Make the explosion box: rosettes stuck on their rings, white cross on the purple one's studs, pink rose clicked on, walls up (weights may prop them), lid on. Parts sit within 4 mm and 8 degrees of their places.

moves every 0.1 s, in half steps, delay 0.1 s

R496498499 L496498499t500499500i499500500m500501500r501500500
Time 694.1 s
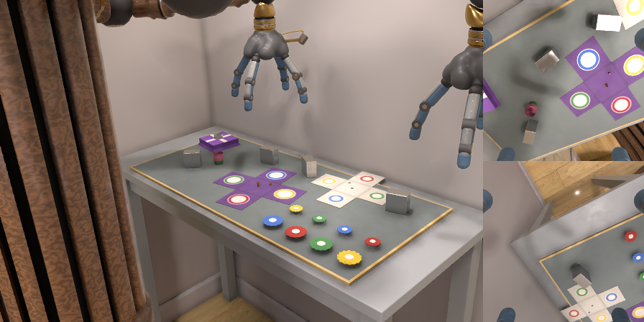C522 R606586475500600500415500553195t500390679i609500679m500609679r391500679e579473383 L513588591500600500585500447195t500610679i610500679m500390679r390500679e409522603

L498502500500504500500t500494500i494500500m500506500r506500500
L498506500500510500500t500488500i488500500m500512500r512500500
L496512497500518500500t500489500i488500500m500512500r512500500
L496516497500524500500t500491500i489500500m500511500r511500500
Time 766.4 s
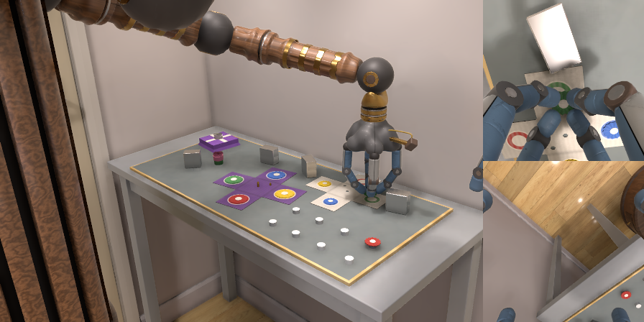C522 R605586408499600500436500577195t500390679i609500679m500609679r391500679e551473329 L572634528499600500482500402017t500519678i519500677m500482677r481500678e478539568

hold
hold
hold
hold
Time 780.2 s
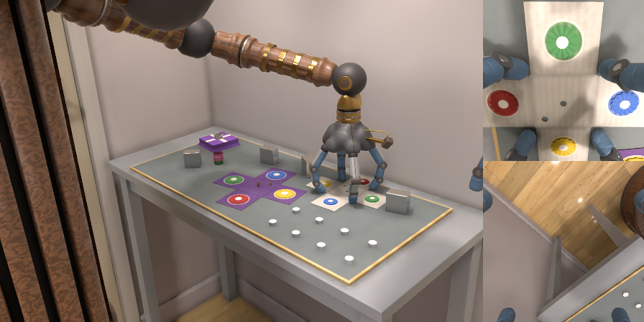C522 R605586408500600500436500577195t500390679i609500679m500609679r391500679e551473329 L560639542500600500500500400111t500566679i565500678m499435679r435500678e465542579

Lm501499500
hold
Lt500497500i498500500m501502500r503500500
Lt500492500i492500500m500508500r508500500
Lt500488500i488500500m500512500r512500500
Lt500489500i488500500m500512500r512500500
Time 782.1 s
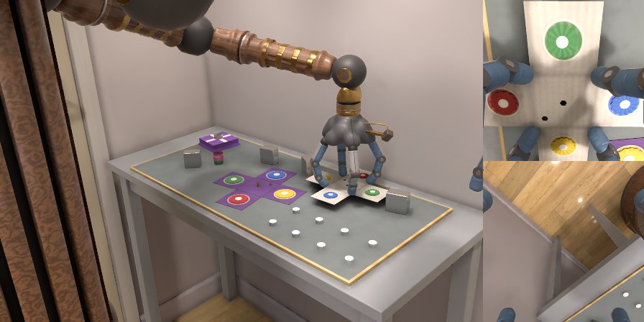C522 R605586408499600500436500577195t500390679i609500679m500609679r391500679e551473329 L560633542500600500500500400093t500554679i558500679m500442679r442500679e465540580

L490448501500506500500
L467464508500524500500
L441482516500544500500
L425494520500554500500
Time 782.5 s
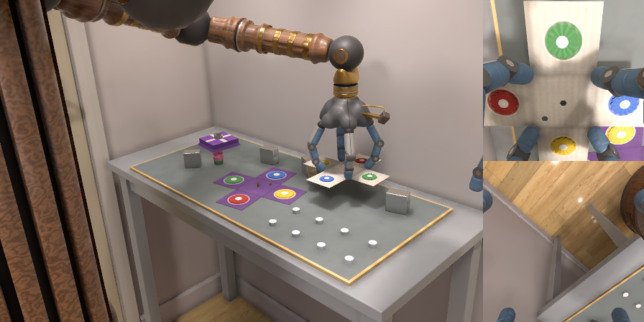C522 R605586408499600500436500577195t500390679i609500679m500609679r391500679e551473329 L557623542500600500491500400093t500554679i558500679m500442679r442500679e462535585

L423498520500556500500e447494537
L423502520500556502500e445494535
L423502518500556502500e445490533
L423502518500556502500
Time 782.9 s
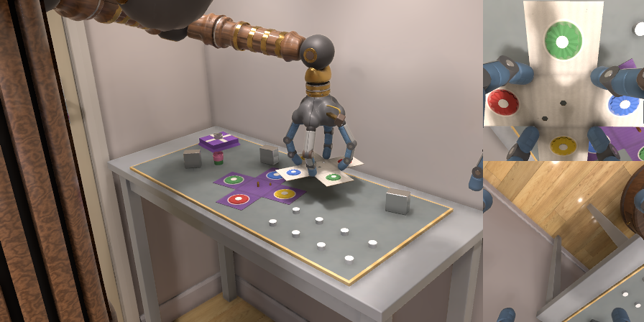C522 R605586408500600500436500577195t500390679i609500679m500609679r391500679e551473329 L540623547501600500450501413093t500554679i558500679m500442679r442500679e449532595

L423502520500556502500
L425500520500556502500
L423500520500556502500
L423500520500556502500e442480525
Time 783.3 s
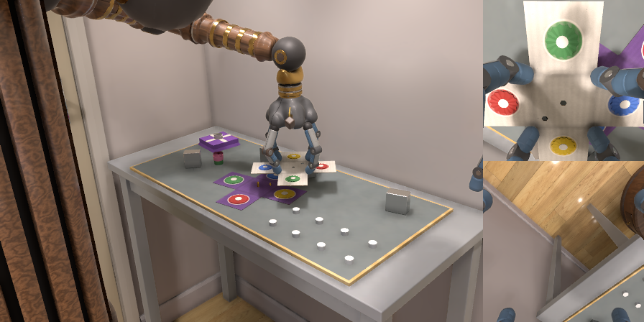C522 R605586408499600500436500577195t500390679i609500679m500609679r391500679e551473329 L524623551501600500418501443093t500554679i558500679m500442679r442500679e435528602

L425504518500554502500
L437520516500546500500
L452538512500536502500
L473546506500518502500
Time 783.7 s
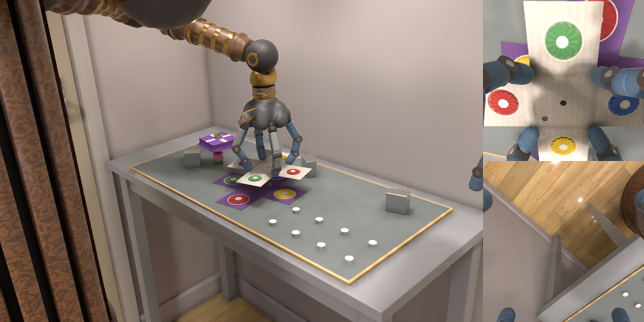C522 R605586408500600500436500577195t500390679i609500679m500609679r391500679e551473329 L509624554501600500403501477093t500554679i558500679m500442679r442500679e422523607

L490540503
L496522499500500500500
L498506500
hold
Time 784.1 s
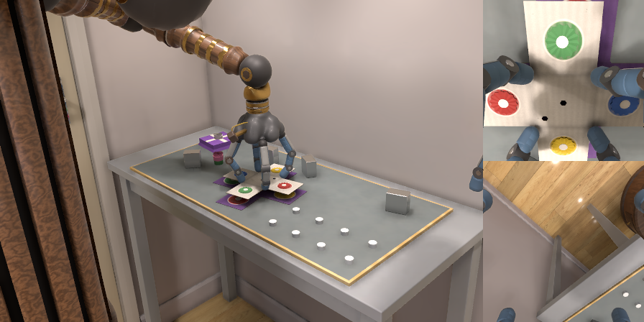C522 R605586408499600500436500577195t500390679i609500679m500609679r391500679e551473329 L505633555500600500401500489093t500554679i558500679m500442679r442500679e421526607

hold
L489500507
L482502512
L485506510e484508502
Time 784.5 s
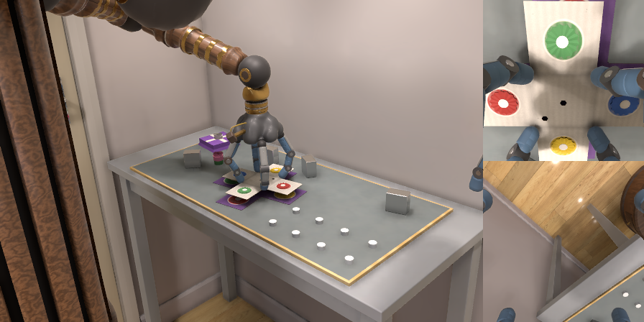C522 R605586408499600500436500577195t500390679i609500679m500609679r391500679e551473329 L503634556500600500401500489093t500554679i558500679m500442679r442500679e420526607

L489512507
L494514503
L496514501
L498514500
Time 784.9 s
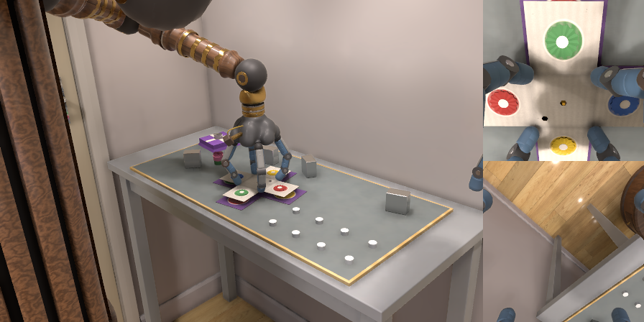C522 R605586408500600500436500577195t500390679i609500679m500609679r391500679e551473329 L502636558500600500401500489093t500554679i558500679m500442679r442500679e418528607

L498514500
hold
hold
hold
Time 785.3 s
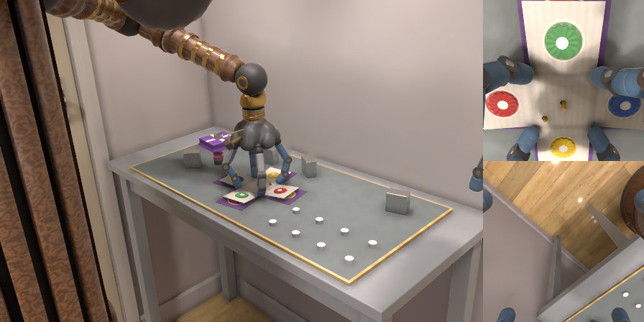C522 R605586408499600500436500577195t500390679i609500679m500609679r391500679e551473329 L502639558500600500401500489093t500554679i558500679m500442679r442500679e418529606

hold
Lt500498499i494500498m500506498r506500498
Lt500505500i501500500m500499500r499500500
Lt500509500i505500500m500495500r494500500
Lt500509500i506500500m500494500
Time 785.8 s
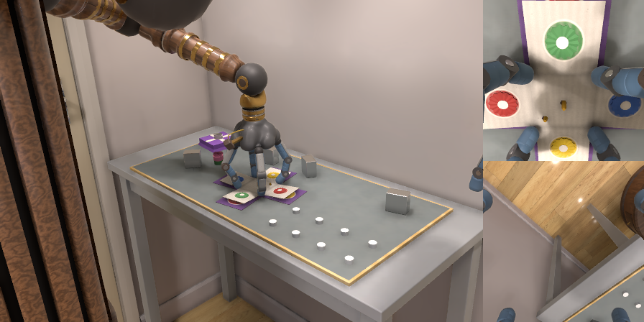C522 R605586408499600500436500577195t500390679i609500679m500609679r391500679e551473329 L502639558500600500401500489095t500557678i558500679m500442679r442500679e418529606

L498500500t500505500
hold
hold
L498498500
L498488500
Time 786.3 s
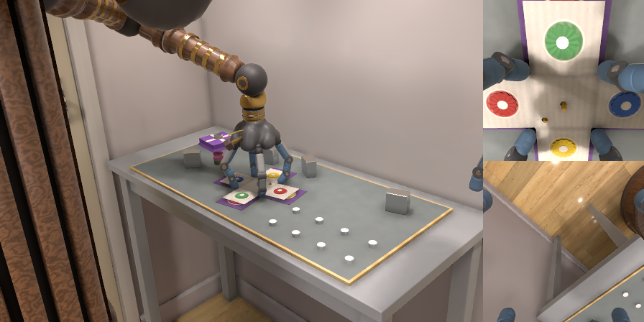C522 R605586408500600500436500577195t500390679i609500679m500609679r391500679e551473329 L502639557500600500401500489107t500563678i564500679m500436679r437500679e418529606

L496476499
L496472501
L498476500
L498486500
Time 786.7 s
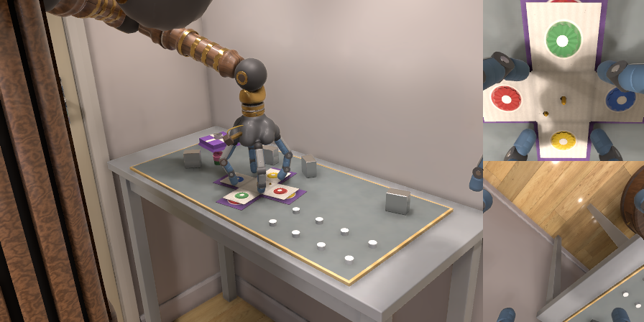C522 R605586408499600500436500577195t500390679i609500679m500609679r391500679e551473329 L502635557500600500401500489107t500563678i564500679m500436679r437500679e418526607

hold
hold
Le498512498
Le489530494
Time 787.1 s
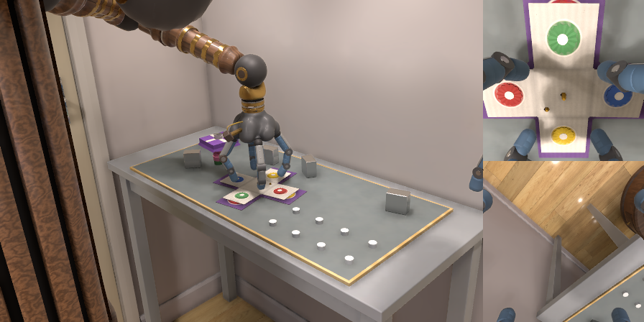C522 R605586408499600500436500577195t500390679i609500679m500609679r391500679e551473329 L502633557500600500401500489107t500563678i564500679m500436679r437500679e418525607

Le479546491
Le478554487
Le480556485
Le480554483
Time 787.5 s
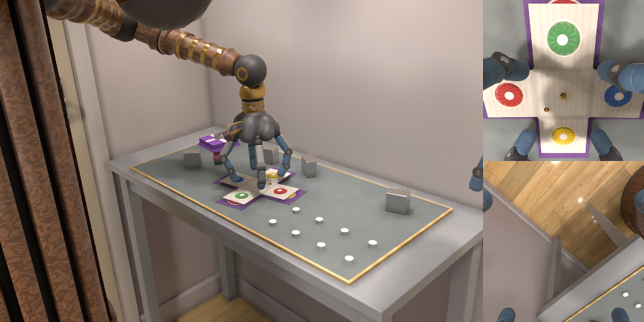C522 R605586408499600500436500577195t500390679i609500679m500609679r391500679e551473329 L502633557500600500401500489107t500563678i564500679m500436679r437500679e413534606

L498498500500500500500e482554481
Le486546482
hold
hold
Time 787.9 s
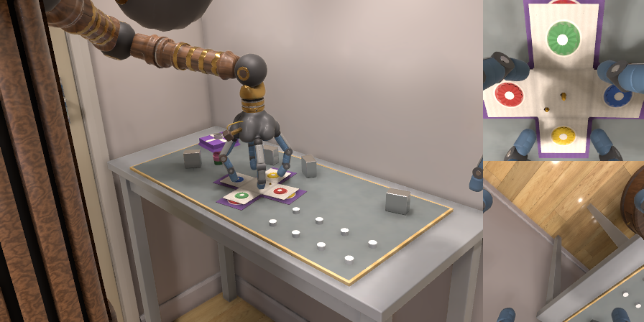C522 R605586408499600500436500577195t500390679i609500679m500609679r391500679e551473329 L502633557500600499401500489107t500563678i564500679m500436679r437500679e409545602

hold
L489486509500492500500t500499500i499500500m500501500r501500500
L477474519500482500500t500495500i495500500m500505500r505500500
L456476539500466500500
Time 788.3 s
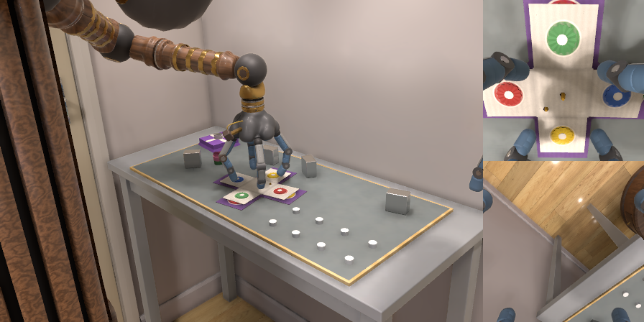C522 R605586408499600500436500577195t500390679i609500679m500609679r391500679e551473329 L501632558500600500401500486107t500563678i564500679m500436679r437500679e407545602

L438486552500452500500t500496500i495500500m500505500r505500500e421508500
L431490559500444500500t500496500i495500500m500505500r504500500e410514492
L431488559500444500500i495500499m500505499r506500499e413512488
L431488561500444500500t500489498i484500496m500516496r517500496e415508487
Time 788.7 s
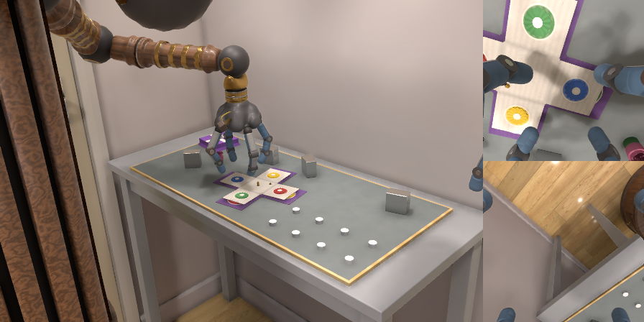C522 R605586408499600500436500577195t500390679i609500679m500609679r391500679e551473329 L489628569500600500411500454096t500558679i558500679m500442679r442500679e391546602

L431490559500444500500t500498500i497500500m500503500r503500500e420508483
L431488561500444502500t500502500i503500501m500497501r496500501e424508480
L431488561500446502500t500505501e427506476
L431488561502446500500e431506475
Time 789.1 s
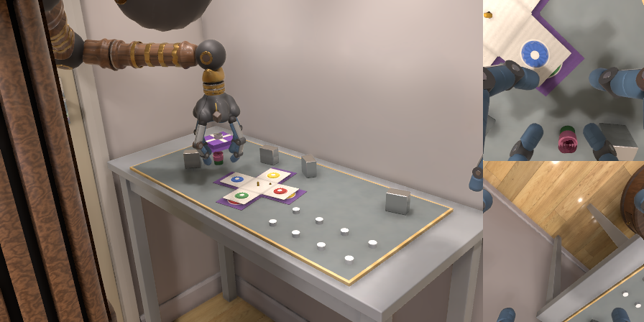C522 R605586408499600500436500577195t500390679i609500679m500609679r391500679e551474329 L474626582500600500439500421085t500553678i552500678m500449678r449500678e371548598

L431488559502444500500e433506473
L432490557500446502500e439506472
L436492556500450502500e449506473
L454504540500464500500
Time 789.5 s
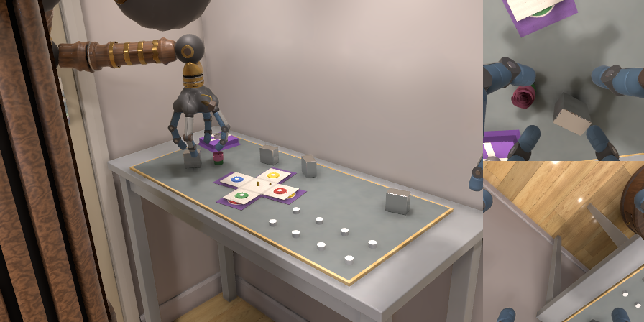C522 R605586408500600500436500577195t500390679i609500679m500609679r391500679e551473329 L459623596500600500478500402091t500556679i555500678m500445678r445500679e355549591

L475516523502478500500
L489512509
hold
L498498500500500500500
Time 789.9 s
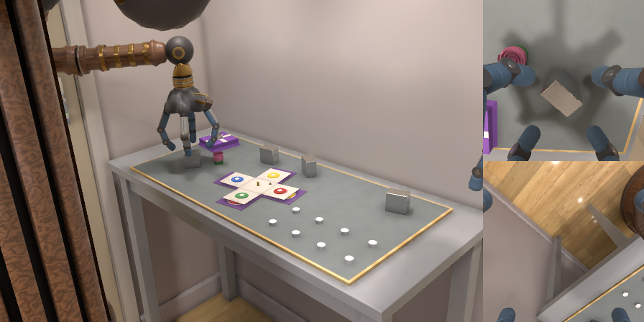C522 R605586408500600500436500577195t500390679i609500679m500609679r391500679e551474329 L453625602500600500497500400091t500556679i555500678m500445678r445500679e349551587

hold
L498502500t500498500i498500500m500502500r502500500
L500516500t500492500i492500500m500508500r508500500
L500532500500502500500t500489500i489500500m500511500r512500500
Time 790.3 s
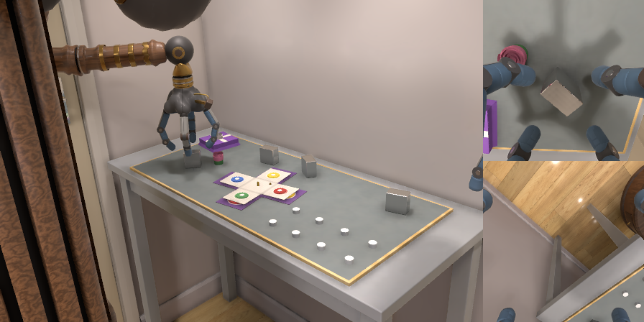C522 R605586408500600500436500577195t500390679i609500679m500609679r391500679e551474329 L453625602500600500498500400091t500555679i555500678m500445678r445500679e349551587

L500536500t500489500i489500500m500511500r512500500e507518493
L498532500t500489500i489500500m500511500r512500500
L498518498t500489500i489500500m500511500r512500500
L498504500t500489500i489500500m500511500r512500500
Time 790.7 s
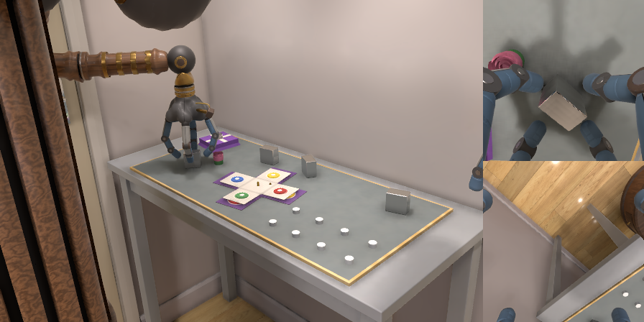C522 R605586408500600500436500577195t500390679i609500679m500609679r391500679e551473329 L453633602500600500497500400065t500542679i543500679m500457679r458500679e350554586

Lt500489500i489500500m500512500r512500500
Lt500489500i488500500m500512500r512500500
Lt500488500i501500500m500512500r500500499
Lt500489500i501500499m500512500r499500498
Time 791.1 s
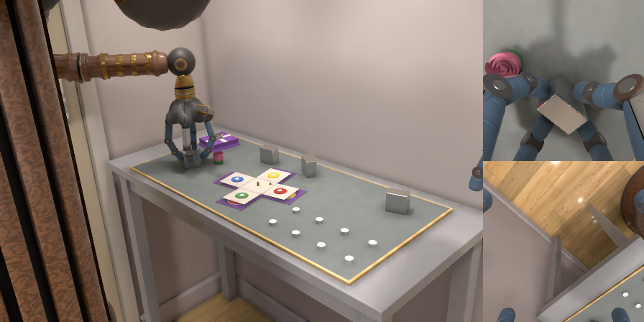C522 R605586408500600500436500577195t500390679i609500679m500609679r391500679e551473329 L453633602500600500497500400040t500529679i534500680m500469679r468500680e350554586

Lt500496497i485500493m500508495r516500493
Lt500486489i467500483m500524483r535500483
Lt500476480i454500471m500538469r547500470
Lt500474481i452499469m499539470r548500468
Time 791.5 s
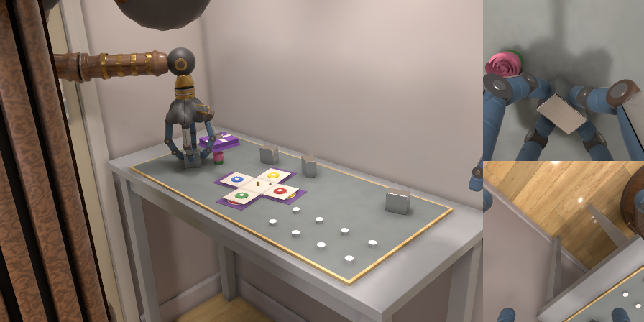C522 R605586408500600500436500577195t500390679i609500679m500609679r391500679e551474329 L453633602500600500497500400025t500522678i533500679m501477678r469500679e350554586

Lm499538471r547500468
Lt500476483
Li453499469
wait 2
L498478498
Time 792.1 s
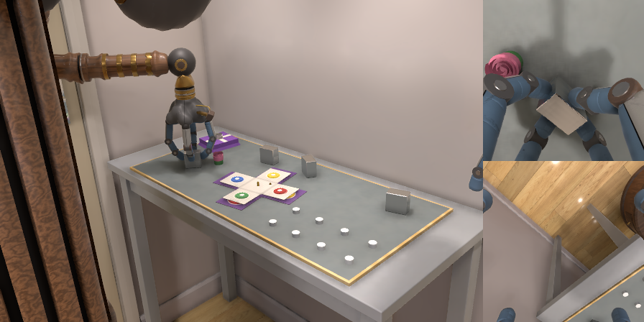C522 R605586408500600500436500577195t500390679i609500679m500609679r391500679e551473329 L453633602500600500497500400023t500521676i532501679m501478677r470500679e350554586

L505460493500494500500
L528458473500480500500e527510508
L553464451500464500500e550534505
L569478437500454500500e568548501
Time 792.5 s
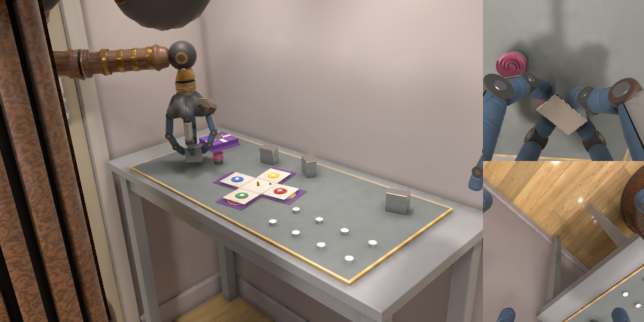C522 R605585408500600500436500577195t500390679i609500679m500609679r391500679e551473329 L456628600500600500504500400023t500521676i532501679m501478677r470500679e352554587

L576492429500450500500e579556495
L576498428500448500500e584536505
L576498428502446500500e584512519
L576498429502446498500e588498524
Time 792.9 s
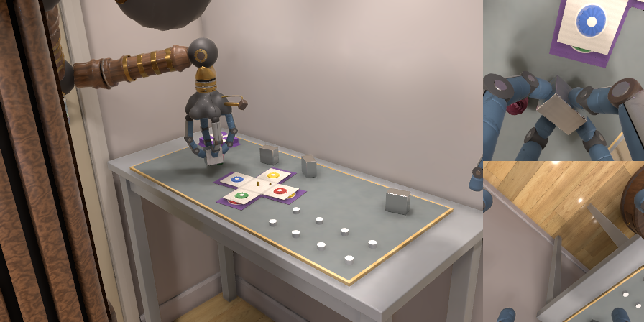C522 R605586408500600500436500577195t500390679i609500679m500609679r391500679e551473329 L472625585500600500541500409023t500521676i532501679m501478677r470500679e369564587

L576498429500446498500e589508512
L574496429498446498500e591506510
L574496427498448498500e595494513
L576494431500448498500e598496505
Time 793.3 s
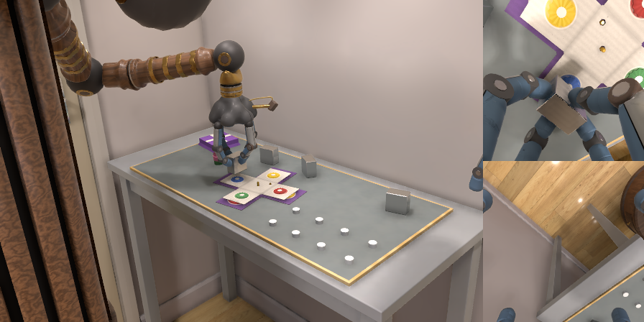C522 R605586408500600500436500577195t500390679i609500679m500609679r391500679e551473329 L490626569499600500574500433023t500521676i532501679m501478677r470500679e389565591

L576496431500446498500e599498497
L574498429500446498500e598500491
L574496431500446498500e598510479
L574496429500446498500e598500479
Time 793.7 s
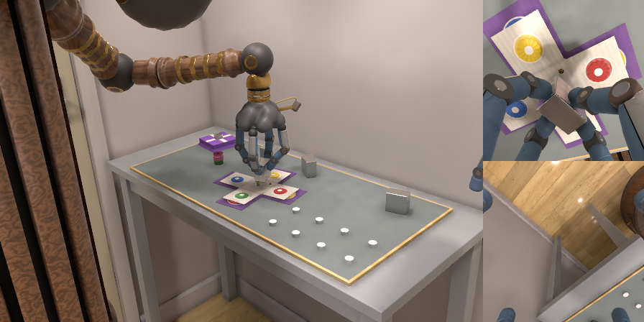C522 R605586408499600500436500577195t500390679i609500679m500609679r391500679e551473329 L508626553499600500595501469023t500521676i532501679m501478677r470500679e411565591

L576496429500448498500e597500473
L576494431500448498500
L570500433500448498500
L554514447500460498500
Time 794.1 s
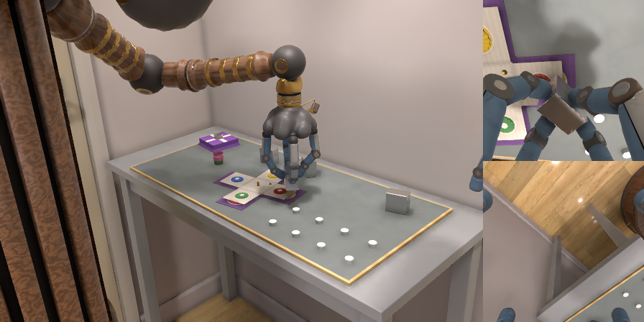C522 R605586408499600500436500577195t500390679i609500679m500609679r391500679e551473329 L525626538499600500600501510023t500521676i532501679m501478677r470500679e433567583

L535526466500474498500
L516528486501488496500
L503524496
L496512501498500498500
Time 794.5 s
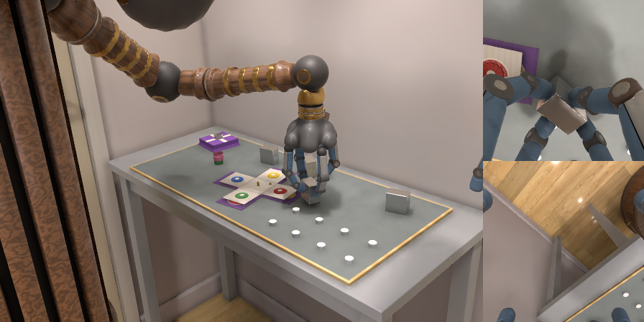C522 R605586408499600500436500577195t500390679i609500679m500609679r391500679e551473329 L534632529499600500595501531023t500521676i532501679m501478677r470500679e442570575

hold
hold
hold
L498500502t500488493i474499487m499521487r526500487
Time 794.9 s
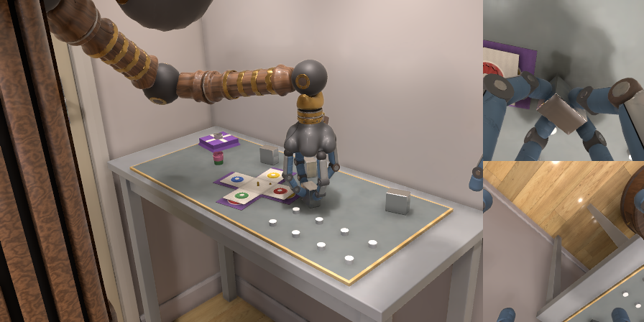C522 R605586408500600500436500577195t500390679i609500679m500609679r391500679e551473329 L534633529500600500595500531023t500521676i532501679m501478677r470500679e441571575

Lt500499500i499500500m500501500r501500500
Lt500501500i501500500m500499500r499500500
Lt500501500i501500500m500499500r499500500
L496502499t500501499i501500499m500499499r499500499
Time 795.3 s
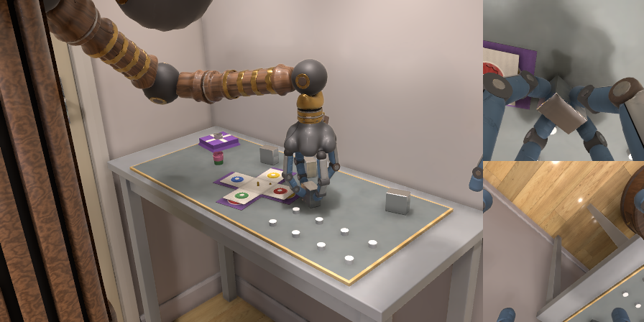C522 R605586408500600500436500577195t500390679i609500679m500609679r391500679e551473329 L534633529500600500595500531027t500523677i534501679m501476678r468500680e441571575

Lt500502499i502500499m500498499r499500499
Lt500512500i508500499m500487500r493500499
Lt500520501i514499500m500482501r486500499
Lt500521502i516499500m500479501r483500500
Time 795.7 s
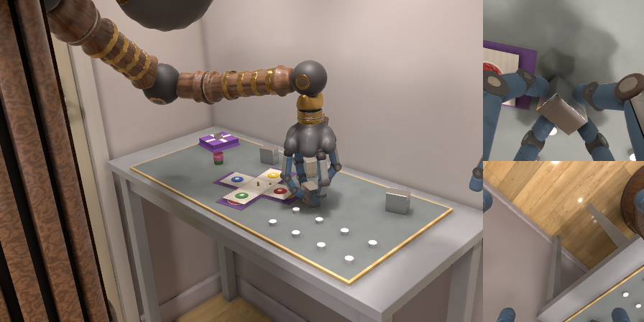C522 R605586408499600500436500577195t500390679i609500679m500609679r391500679e551473329 L534634529500600500595500531042t500531677i539501678m501469677r464500678e441571575

Lt500519501i517499500m499480501r483500500
Lt500513501i512500500m499485501
Li506500500r494500500
Li500500501m500496500
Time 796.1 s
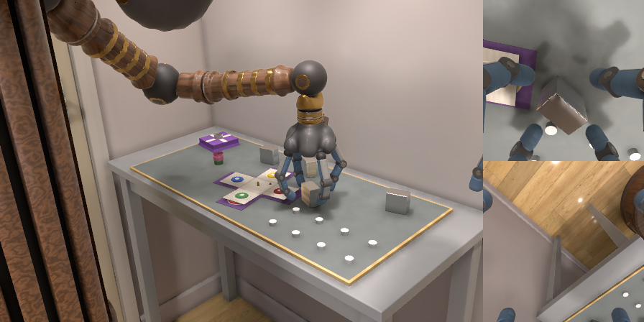C522 R605586408500600500436500577195t500390679i609500679m500609679r391500679e551473329 L534634529500600500595500531087t500554679i557500678m500447679r446500678e441571575

Li498500500
L498486502500498500500i498500500
L498464502
L500452516500486500500e510478513
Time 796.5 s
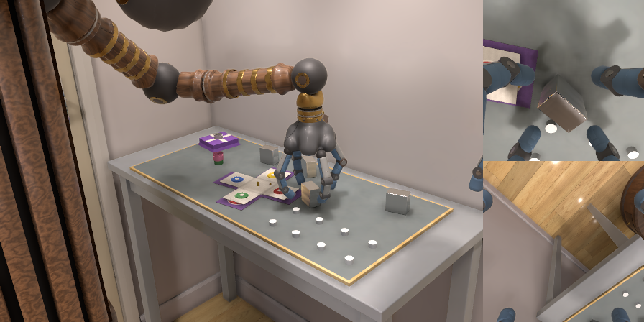C522 R605586408499600500436500577195t500390679i609500679m500609679r391500679e551473329 L534632529500600500595500532091t500555679i556500679m500445679r445500678e441571575

L503452539500464500500e505466525
L504464557500448500500e497476522
L504484563500444500500e490494511
L504496563500442500500e491484519
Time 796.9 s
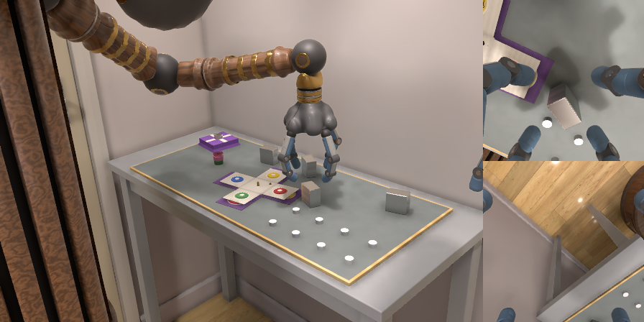C522 R605586408499600500436500577195t500390679i609500679m500609679r391500679e551473329 L535623538500600500581500558091t500555679i556500679m500445679r445500678e441566580

L504496563500442500500e494482517
L504496563500442500500
L504498563500442500500
L504498563502442500500
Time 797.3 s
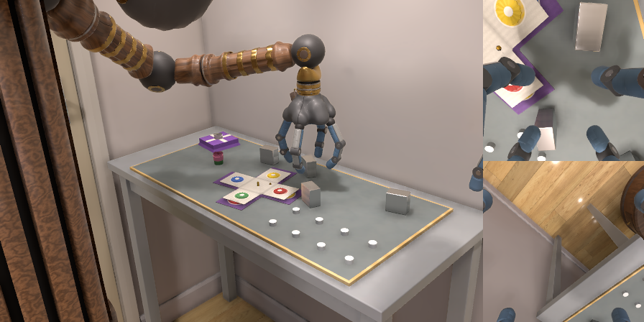C522 R605586408500600500436500577195t500390679i609500679m500609679r391500679e551473329 L537623553500600499547501588091t500555679i556500679m500445679r445500678e438564583

L504496561502442500500
L504496561502442498500
L506498563502444498500
L503504551500454500500
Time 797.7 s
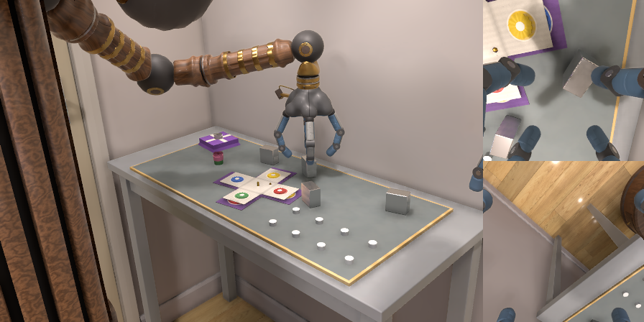C522 R605586408500600500436500577195t500390679i609500679m500609679r391500679e551473329 L538622567500600500503500600091t500555679i556500679m500445679r445500678e436566582

L501514534500468500500
L500516518502482498500
L497508506
hold
